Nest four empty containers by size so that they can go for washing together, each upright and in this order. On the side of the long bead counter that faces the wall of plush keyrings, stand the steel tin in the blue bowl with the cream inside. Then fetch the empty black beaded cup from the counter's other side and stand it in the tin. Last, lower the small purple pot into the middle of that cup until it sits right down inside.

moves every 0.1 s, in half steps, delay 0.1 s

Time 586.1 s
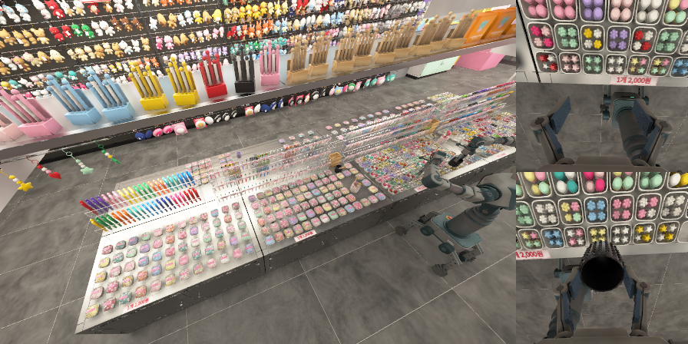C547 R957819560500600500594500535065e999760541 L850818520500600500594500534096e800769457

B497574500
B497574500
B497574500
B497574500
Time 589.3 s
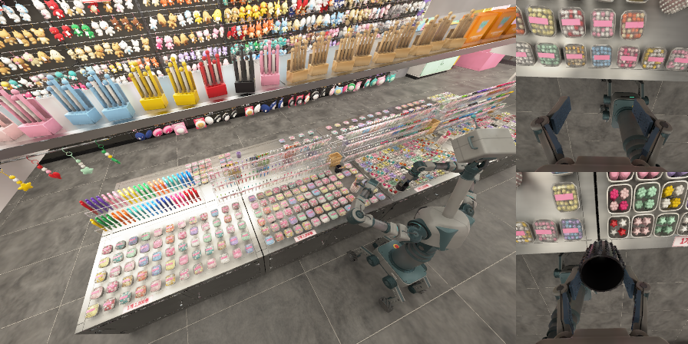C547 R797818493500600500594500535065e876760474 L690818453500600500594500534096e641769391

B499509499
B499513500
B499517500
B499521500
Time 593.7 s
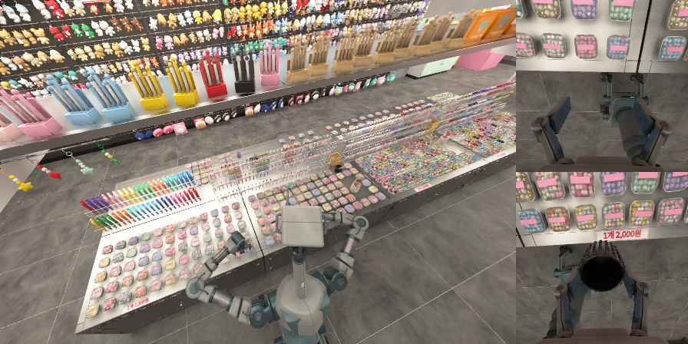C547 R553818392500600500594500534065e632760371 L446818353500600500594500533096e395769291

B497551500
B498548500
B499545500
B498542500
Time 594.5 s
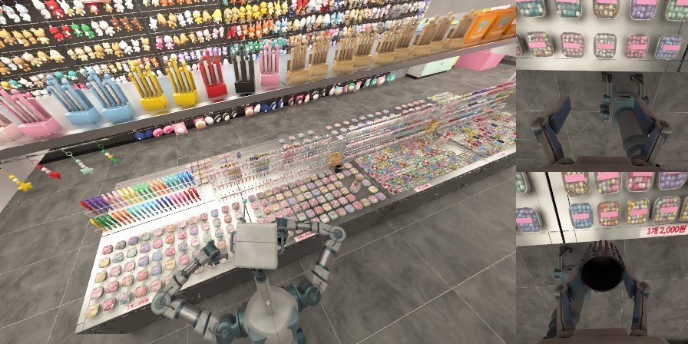C547 R516818376500600500594500533065e595760356 L409818338500600500594500533096e358769276

B499525500
B499521500
B499517500
B499514500
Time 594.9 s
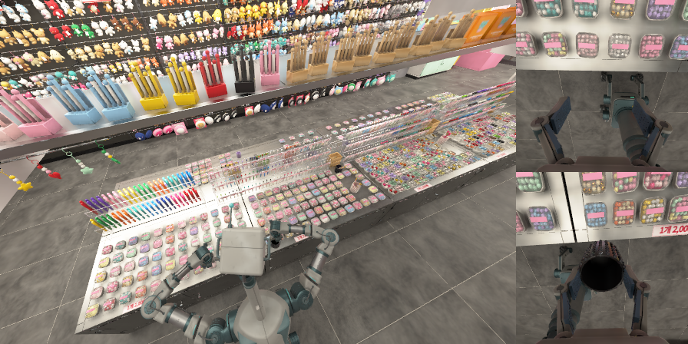C547 R505818372500600500594500533065e584760352 L398818334500600500594500533096e347769272

B499510500
B500506500
hold
B500502500
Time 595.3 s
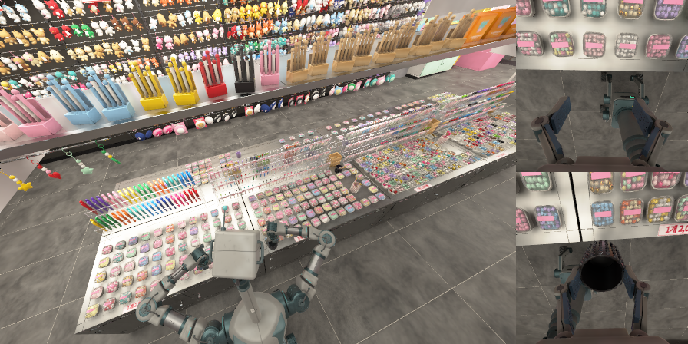C547 R501818370500600500594500533065e580760350 L394818332500600500594500533096e343769270

B500505500
B499510500
B499514500
B499518499
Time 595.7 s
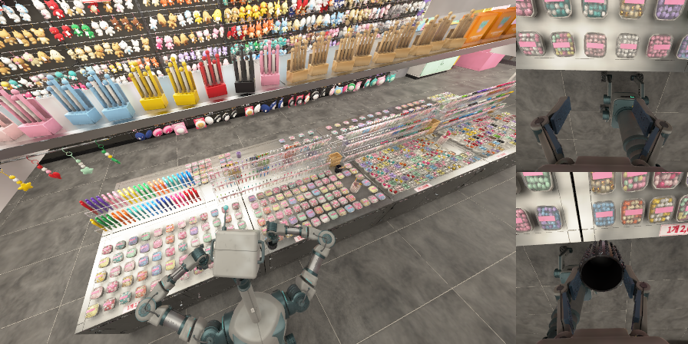C547 R500819370500600500594500533065e578760349 L393818331500600500594501533096e341769269

B499521499
B499524500
B499527500
B499531500
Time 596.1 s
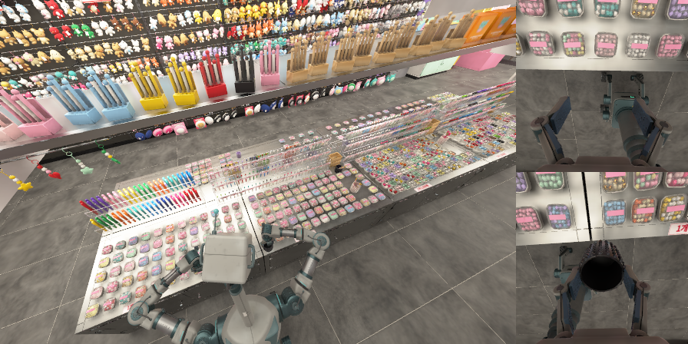C547 R491818366500600500594500533065e569759346 L384818328500600500595500533096e332769266

B499535500
B498538500
B498542500
B498545500
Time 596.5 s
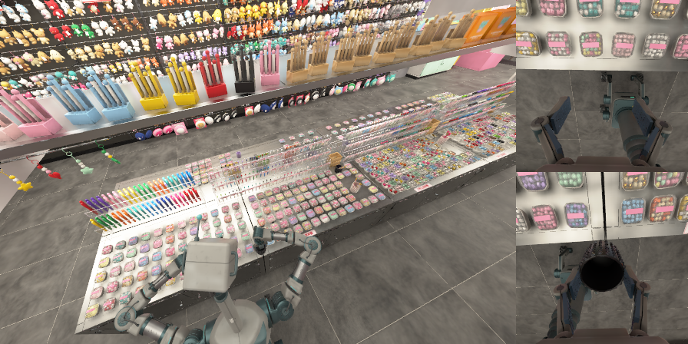C547 R477819361500600500594500533065e555759340 L370818322500600500595500533096e318769260

B498548499
B498550499
B498553500
B498556500
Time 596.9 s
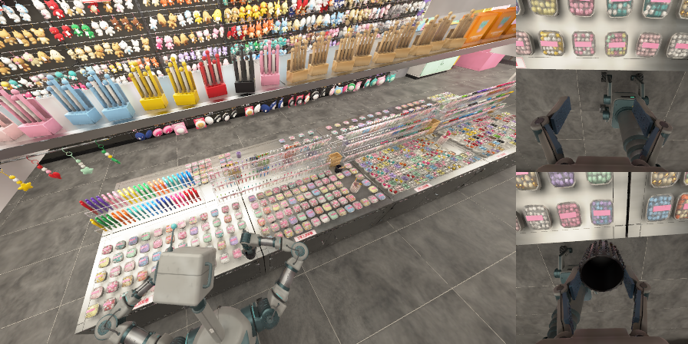C547 R458818353500600500594500533065e535759332 L350818314500600500595500533096e299769252

B497559500
B497561500
B497563500
B498565499
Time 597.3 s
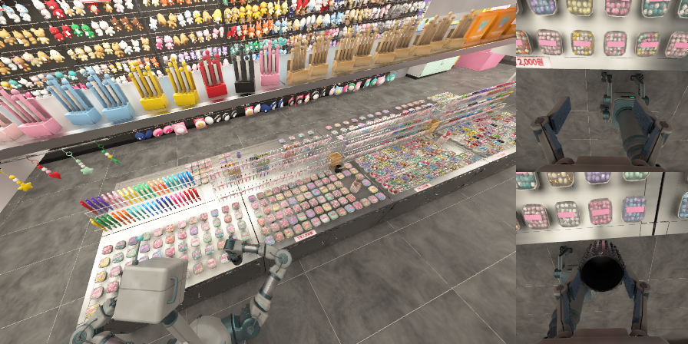C547 R434819343500600500594500533065e511759322 L326818305500600500595500533096e275769243

B497566499
B497568500
B497570500
B497571500
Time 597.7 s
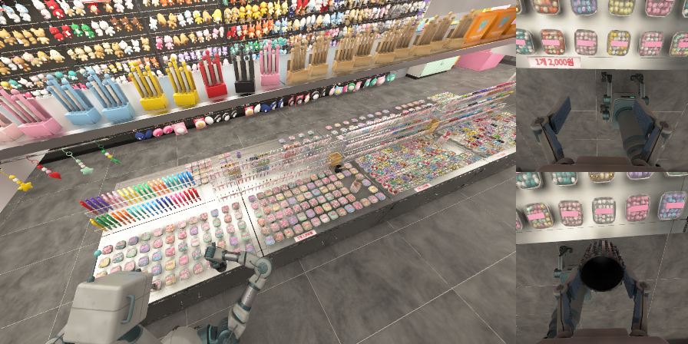C547 R406819332500600500594500533065e484759311 L299818294500600500595500532096e247769232

B497572500
B497573499
B497574499
B497574500
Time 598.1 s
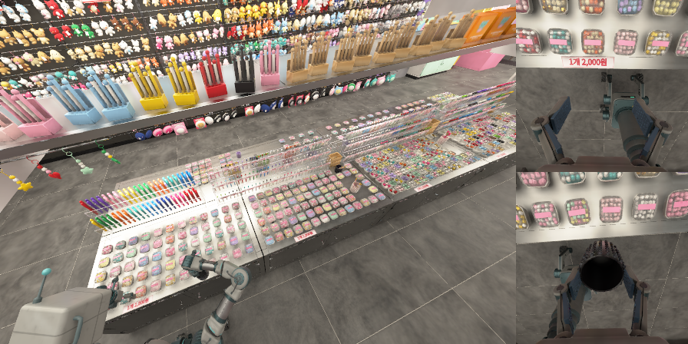C547 R377818320500600500594500533065e455759299 L269818282500600500595500532096e217769221

B497574500
B497575500
B497575499
B497574499
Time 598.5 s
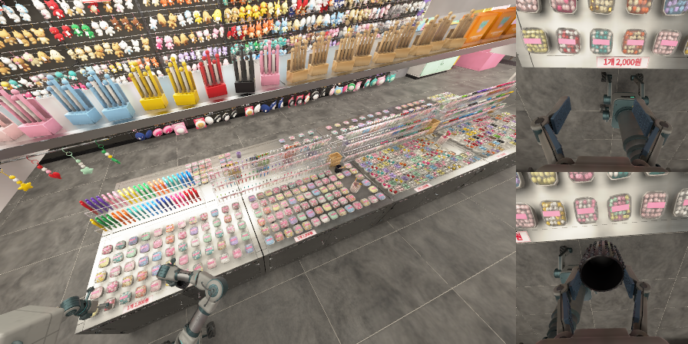C547 R346819308500600500594500533065e424760287 L238818270500600500595500532096e186769209

B496573500
B496573500
B497572500
B498571499
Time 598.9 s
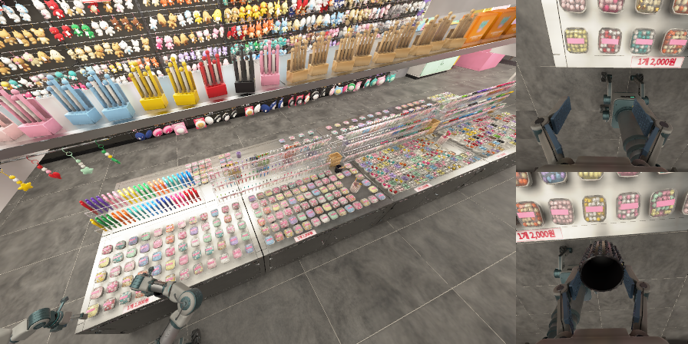C547 R315818296500600500594500533065e393760275 L208818258500600500595500532096e156769197

B497570499
B497568500
B497566500
B497565500
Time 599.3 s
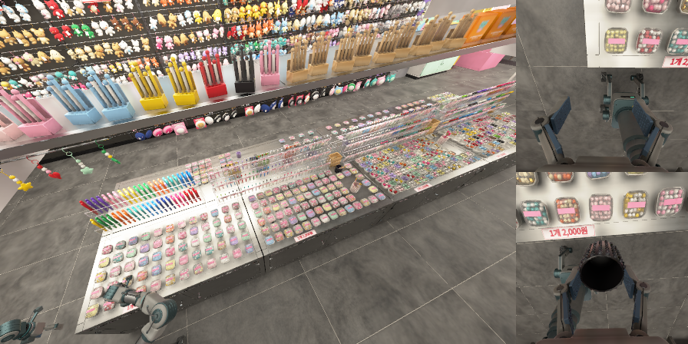C547 R286818284500600500595500533065e365760263 L179818247500600500595500532096e127769186

B497563500
B498561500
B498558499
B498556499
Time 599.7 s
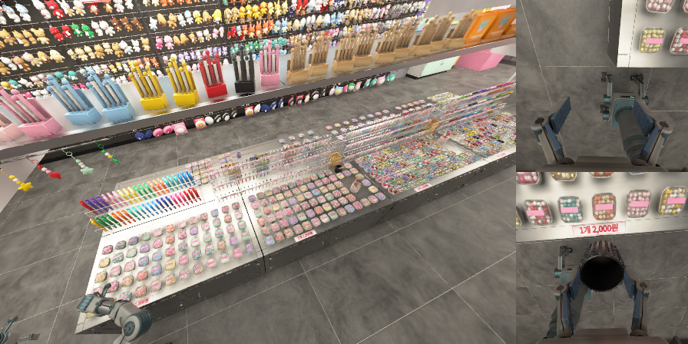C547 R260818274500600500595500533065e338760253 L152818236500600500595500532096e101769175

B497553500
B498550500
B498547500
B498545500
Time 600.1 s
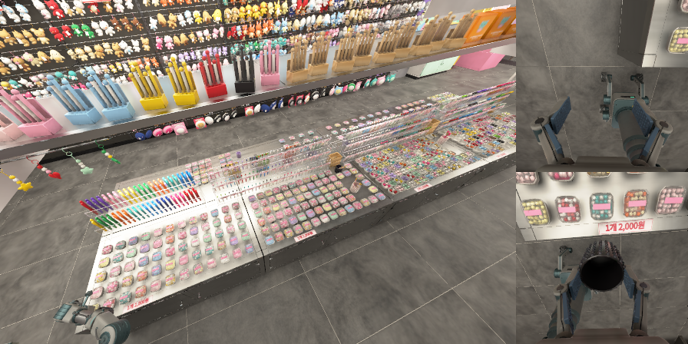C547 R238818265500600500595500532065e316760244 L130818228500600500595500532096e078769167

B498542500
B498538500
B499534500
B499531499
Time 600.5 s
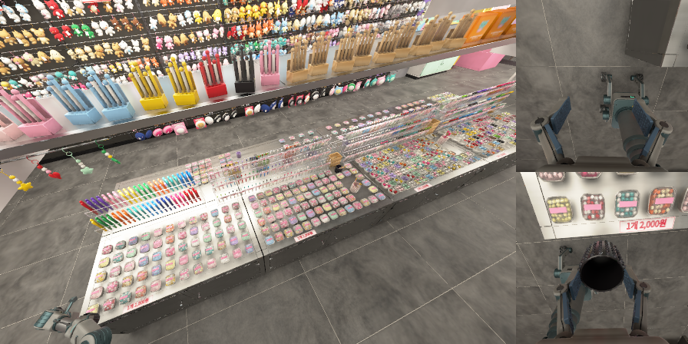C547 R220818258500600500595500532065e299760237 L112818221500600500595500532096e061769160

B499528499
B499524500
B499520500
B499517500
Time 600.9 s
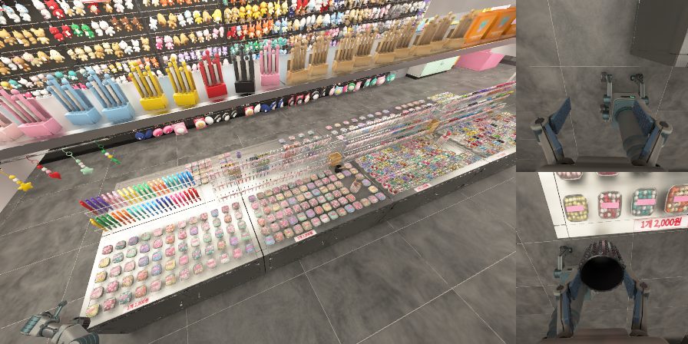C547 R209818254500600500595500532065e287760233 L101818217500600500595500532096e049769156

B499513500
B500509500
B500505500
hold
